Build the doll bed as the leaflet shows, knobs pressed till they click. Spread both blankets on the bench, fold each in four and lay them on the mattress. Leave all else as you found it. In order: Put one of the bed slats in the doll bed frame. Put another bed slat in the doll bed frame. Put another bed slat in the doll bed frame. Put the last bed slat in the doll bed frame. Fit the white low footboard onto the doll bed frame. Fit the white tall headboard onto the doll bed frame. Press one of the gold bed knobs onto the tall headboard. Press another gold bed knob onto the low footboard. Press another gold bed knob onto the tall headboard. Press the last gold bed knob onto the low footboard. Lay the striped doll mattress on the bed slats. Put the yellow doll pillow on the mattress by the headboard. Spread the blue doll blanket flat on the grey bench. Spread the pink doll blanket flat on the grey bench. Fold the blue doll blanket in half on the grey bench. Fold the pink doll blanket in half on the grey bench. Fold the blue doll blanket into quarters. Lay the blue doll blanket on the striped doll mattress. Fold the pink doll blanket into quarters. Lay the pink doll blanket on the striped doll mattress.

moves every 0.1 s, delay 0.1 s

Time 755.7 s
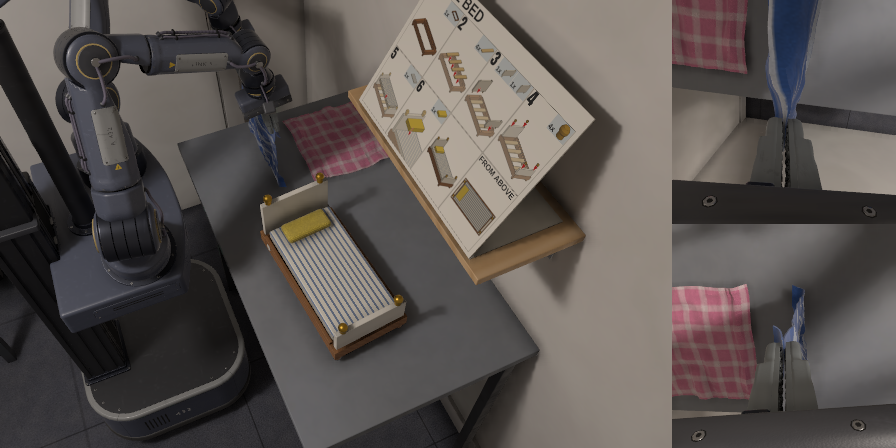C554 R466762508511599505410512459002e396678469 L444762557511599505409512459003e366694583

R484516492496500509500 L485516492496500509500
R482517491496500510500 L482516491496500509500e507510508
R482517491496500509500 L481517491496500509500
R481517491496500509500 L481517491496500509500
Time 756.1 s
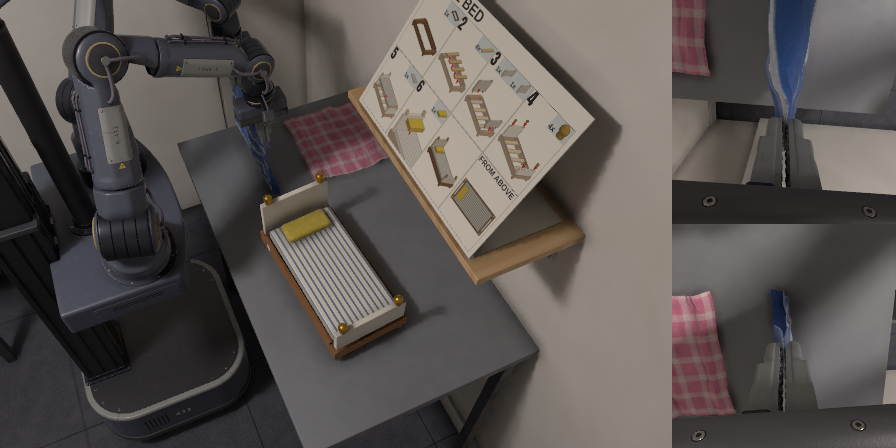C554 R460769505498600499409498459002e398679471 L438769554499600499409498459003e369697586

R480518490496500509500 L480517491496500509500
R481517491497500508500 L481517491497500508500
R481517491498500507500 L481517491497500507500
R482517491498500506500 L482517490498500506500
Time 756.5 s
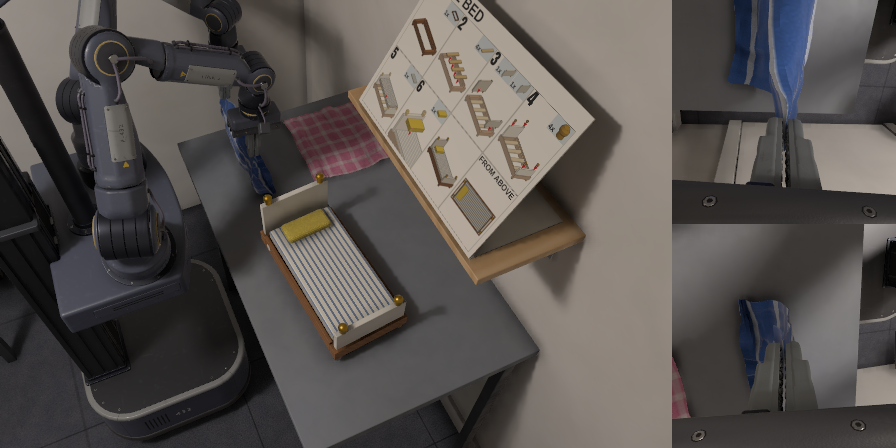C554 R453775502488599494410487459002e400679473 L431775551488599494410487459003e370699587

R482517490498500504500 L482516491499500504500
R482517491498500503500e495504505 L482517491499500503500
R482517491499500502500e495504505 L482517491499500502500
R483517491499500502500 L483517491499500502500
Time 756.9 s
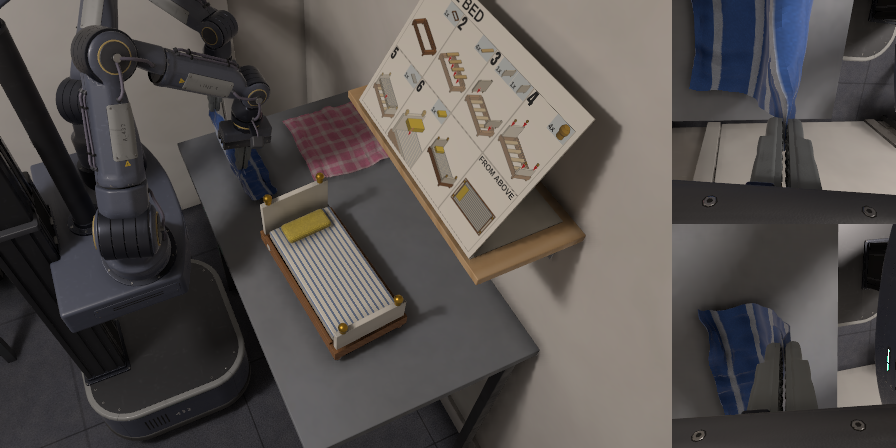C554 R446783499481598491411479460002e400680474 L424783547481598492411480460003e370701589

R482517491499500503500 L482517491499500502500
R483516492499500503500 L483516492499500503500e500508506
R484515492 L484515492e501508506
R488511494500500501500 L488511494499500502500
